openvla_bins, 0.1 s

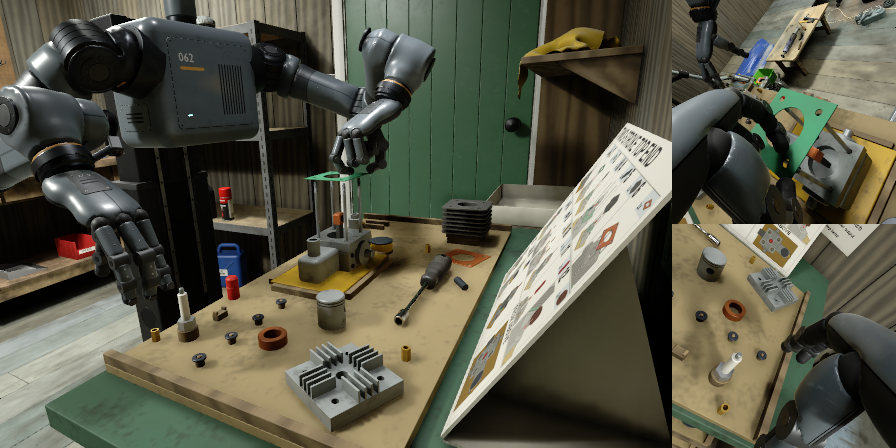R -259 64 510, 5 96 26, 84 10 -53, 96, tips 17 -13 122, 29 106 123, 6 107 125, -18 107 121. L 46 -90 751, 5 96 27, 86 -18 47, 12, tips 16 -26 108, 26 -65 109, 6 -45 63, -14 -43 56. Base. Camera 301, -5 -96 -26

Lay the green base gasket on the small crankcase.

128 128 128 128 128 128 255 128 128 128 128 128 128 128 128 128 128 128 128 127 128 128 128 128 128 0 128 128 128 128 128 128 128 128 128 128 128 128 128 128 128
